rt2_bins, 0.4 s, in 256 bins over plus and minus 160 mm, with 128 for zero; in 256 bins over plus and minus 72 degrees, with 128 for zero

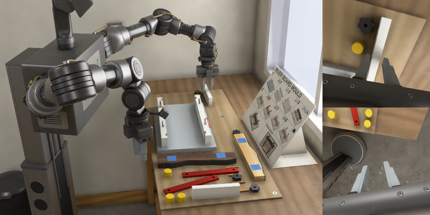R 396 -289 1135, 0 0 -100, 65 -76 0, 34. L 492 641 954, 0 0 -100, 95 32 0, 29. Base. Camera 751 -1427 1904, -21 87 -45, 97 22 -4

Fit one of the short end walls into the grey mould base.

0 128 128 128 128 128 128 176 128 128 106 128 128 128 188 128 128 128
